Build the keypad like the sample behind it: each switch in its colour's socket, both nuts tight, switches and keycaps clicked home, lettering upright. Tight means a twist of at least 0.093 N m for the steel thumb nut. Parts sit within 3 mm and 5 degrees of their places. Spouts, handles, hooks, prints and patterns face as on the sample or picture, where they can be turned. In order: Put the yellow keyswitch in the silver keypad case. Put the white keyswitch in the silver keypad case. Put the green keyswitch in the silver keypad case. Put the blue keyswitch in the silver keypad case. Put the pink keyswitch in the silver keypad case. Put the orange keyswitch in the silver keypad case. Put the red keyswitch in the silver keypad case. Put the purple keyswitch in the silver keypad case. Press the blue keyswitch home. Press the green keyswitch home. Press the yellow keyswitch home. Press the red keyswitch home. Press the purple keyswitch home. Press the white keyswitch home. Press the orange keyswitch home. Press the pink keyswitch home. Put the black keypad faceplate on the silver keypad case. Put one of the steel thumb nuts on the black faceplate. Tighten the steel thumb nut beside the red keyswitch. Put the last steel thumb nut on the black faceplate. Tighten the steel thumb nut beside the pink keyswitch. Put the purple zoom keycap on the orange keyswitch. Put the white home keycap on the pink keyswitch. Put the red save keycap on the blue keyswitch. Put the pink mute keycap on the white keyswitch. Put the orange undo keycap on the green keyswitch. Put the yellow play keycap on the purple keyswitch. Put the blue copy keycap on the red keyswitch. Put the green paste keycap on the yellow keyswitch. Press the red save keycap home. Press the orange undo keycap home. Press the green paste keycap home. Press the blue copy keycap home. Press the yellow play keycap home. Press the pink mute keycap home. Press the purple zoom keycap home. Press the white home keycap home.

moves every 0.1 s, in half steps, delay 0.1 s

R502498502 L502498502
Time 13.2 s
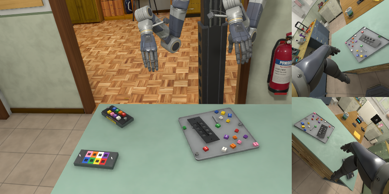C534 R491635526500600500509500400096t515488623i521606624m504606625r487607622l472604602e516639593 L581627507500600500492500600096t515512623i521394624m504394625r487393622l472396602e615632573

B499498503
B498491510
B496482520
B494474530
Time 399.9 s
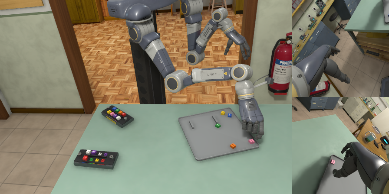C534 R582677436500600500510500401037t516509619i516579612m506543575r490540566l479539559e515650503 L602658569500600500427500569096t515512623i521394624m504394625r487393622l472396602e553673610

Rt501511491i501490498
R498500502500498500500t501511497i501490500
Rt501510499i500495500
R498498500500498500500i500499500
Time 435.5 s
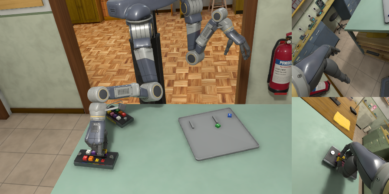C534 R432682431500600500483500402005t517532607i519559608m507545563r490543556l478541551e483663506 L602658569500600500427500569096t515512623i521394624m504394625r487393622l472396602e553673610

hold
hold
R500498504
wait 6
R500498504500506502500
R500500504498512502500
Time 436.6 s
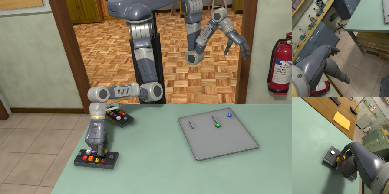C534 R432682432499600500481500402005t517532607i519559608m507545563r490543556l478541551e484663506 L602658569500600500427500569096t515512623i521394624m504394625r487393622l472396602e553673610

R500504502498514500500
R498510502500512500500
R500512502500508500500
R500510502
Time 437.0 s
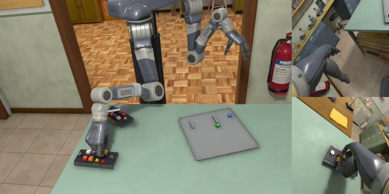C534 R432684431499600500472500404005t517532607i519559608m507545563r490543556l478541551e485664508 L602658569500600500427500569096t515512623i521394624m504394625r487393622l472396602e553673610

R500506502
hold
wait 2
Rt500503498i500496498
Rt500499500i500499500
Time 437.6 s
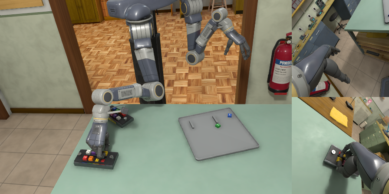C534 R432685431499600500472499404005t517532607i519559608m507545563r490543556l478541551e485664509 L602658569500600500427500569096t515512623i521394624m504394625r487393622l472396602e553673610

Rt500498500i500502500
Rt500497500i500503500
Rt500496500i500506500m500500501r500500501l500500501
Rt500498500i499504500m500499505r500499504l500499503
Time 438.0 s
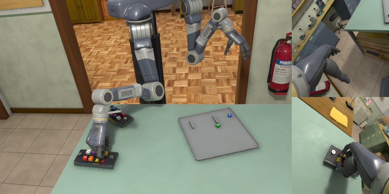C534 R432685431499600500472499404009t517529607i519562608m507545563r490543556l478541551e485664509 L602658569500600500427500569096t515512623i521394624m504394625r487393622l472396602e553673610

Rm500499506r500497505l501497504
Rt500501500m500500506r500498506l501498505
Rm499500506r500500504l500499503
Rm499499505r500500504l500500502
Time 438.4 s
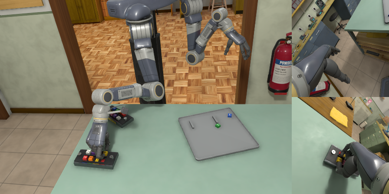C534 R432685431499600500472499404011t517529607i518564608m507544569r490540562l479539556e485664509 L602658569500600500427500569096t515512623i521394624m504394625r487393622l472396602e553673610

Rm500499504r500500502l500500502
Rr500500502
Rr500500502l501500502
R500494504l501500502
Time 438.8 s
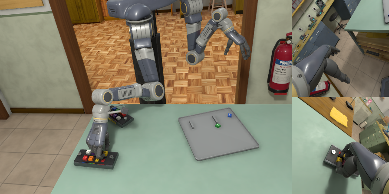C534 R432685431499600500472499404010t517529607i518565608m506543574r490541565l478539558e485664509 L602658569500600500427500569096t515512623i521394624m504394625r487393622l472396602e553673610

R502486504500498500500
R519472509500488500500
R545456517500472500500
R574458527500454500500
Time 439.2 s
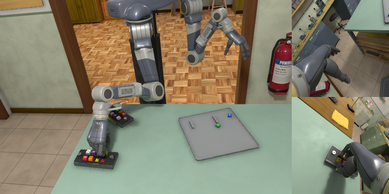C534 R437679433499600500482500402010t517529607i518565608m507543574r490540566l479539559e485664509 L602658569500600500427500569096t515512623i521394624m504394625r487393622l472396602e553673610

R597476535500438500500
R611492539500430500500
R613498540500428498500
R613498540502428498500
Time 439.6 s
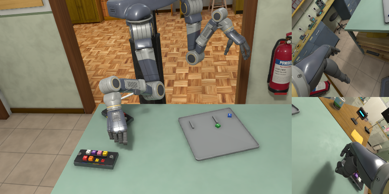C534 R463676442499600499538499408010t517529607i518565608m507543574r490540566l479539559e486668516 L602658569500600500427500569096t515512623i521394624m504394625r487393622l472396602e553673610

R613498540502428498500
R615500540500426498500e513504515
R615500540500426498500
R615500540502428498500
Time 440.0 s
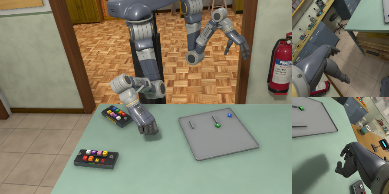C534 R485676450499600499577500436010t517529607i518565608m507543574r490540566l479539559e489669520 L602658569500600500427500569096t515512623i521394624m504394625r487393622l472396602e553673610

R613500540502428498500
R613500540502428500500
R613498540500428500500
R615498540500428498500e493496484
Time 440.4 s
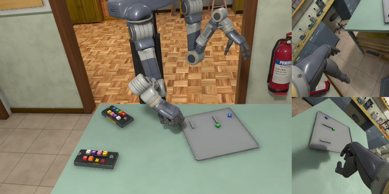C534 R510676458499600499599501486010t517529607i518565608m507543574r490540566l479539559e491668520 L602658569500600500427500569096t515512623i521394624m504394625r487393622l472396602e553673610

R613498540502428498500e478494475
R609500541502430498500e488486465
R611500539500430498500e507480457
R613500538500430500500e525472452
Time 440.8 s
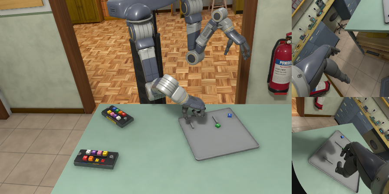C534 R535676467500600499591500540010t517529607i518565608m507543574r490540566l479539560e490666512 L602658569500600500427500569096t515512623i521394624m504394625r487393622l472396602e553673610

R615498540502430500500e538464447
R615500540502430498500e540454439
R613502540500430498500e537442431
R601514535500436498500e544438441
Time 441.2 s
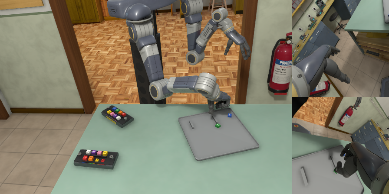C534 R560677476499600500557500582010t517529607i518565608m507543574r490540566l479539560e498655499 L602658569500600500427500569096t515512623i521394624m504394625r487393622l472396602e553673610

R582536526500448498500e554448466
R555542518500466498500
R527530510500484498500
R506516504
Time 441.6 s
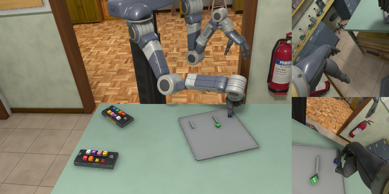C534 R573685480499600500532500595010t517529607i518565608m507543574r490540566l479539560e507648495 L602658569500600500427500569096t515512623i521394624m504394625r487393622l472396602e553673610

R498506502
hold
hold
hold
hold
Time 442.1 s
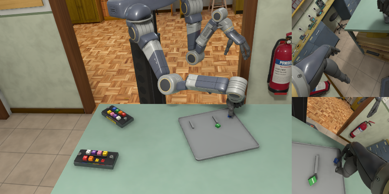C534 R573685480500600500532500595010t517529607i518565608m507543574r490540566l479539560e507648495 L602658569500600500427500569096t515512623i521394624m504394625r487393622l472396602e553673610

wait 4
R498504500
R498508500
R498518502
R500524502
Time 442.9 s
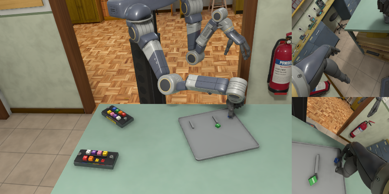C534 R573687480500600500532500595010t517529607i518565608m507543574r490540566l479539560e507648496 L602658569500600500427500569096t515512623i521394624m504394625r487393622l472396602e553673610

R500518502500498500500
R498510502
hold
R498500500
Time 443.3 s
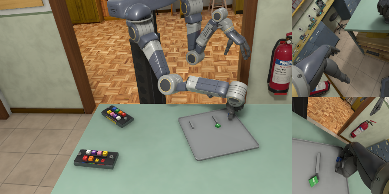C534 R573691481500600500531500595010t517529607i518565608m507543574r490540566l479539560e507649496 L602658569500600500427500569096t515512623i521394624m504394625r487393622l472396602e553673610

hold
hold
R500498502t500504500i500495500
Rt500505500i500494500
hold
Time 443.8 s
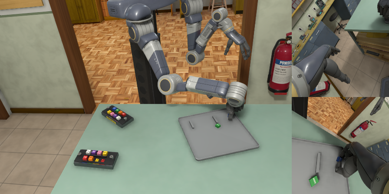C534 R573691480500600500531500595005t517532607i518561609m507543574r490540566l479539560e507649496 L602658569500600500427500569096t515512623i521394624m504394625r487393622l472396602e553673610

Ri501494499
Rt501499499i501498499
Rt501501498i501495497m500500498r500500498l500500499
Rt501505496i501494496m500500497r500500497l500500497
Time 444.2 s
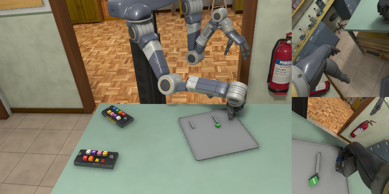C534 R573691480500600500531500595005t517532607i519559609m507543574r490540566l479539559e507649496 L602658569500600500427500569096t515512623i521394624m504394625r487393622l472396602e553673610

Rm500500497l501500497
Rt500507497i501493497m500500497r500500497
Rm500500497r500500497l501501497
Rm500500497
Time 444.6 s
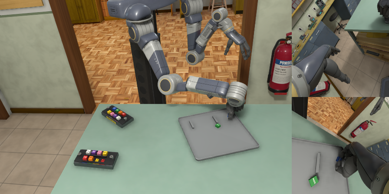C534 R573691480500600500531500595004t518532607i518559608m507543570r490540562l479539556e507649496 L602658569500600500427500569096t515512623i521394624m504394625r487393622l472396602e553673610

Rm500500497r500500497
Rm500500497r500500497l500500498
hold
Rm500500497r500501497l500500498
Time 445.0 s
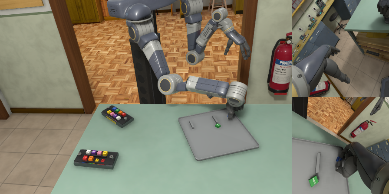C534 R573691480500600500531500595004t518532607i518559609m507543566r490540559l479540553e507649496 L602658569500600500427500569096t515512623i521394624m504394625r487393622l472396602e553673610

R498500502
R498502500
Rm500501498r499501499l500501499
hold
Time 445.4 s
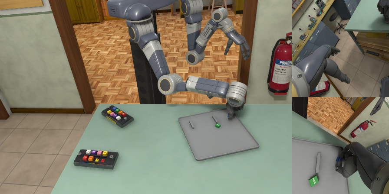C534 R573691480500600500531500595004t518532607i518559609m507544563r490541557l479540551e507649496 L602658569500600500427500569096t515512623i521394624m504394625r487393622l472396602e553673610

hold
R498492500m500501500r500502499l500501500
R496478500500502500500
R486454497500514498500
R469436492500528500500
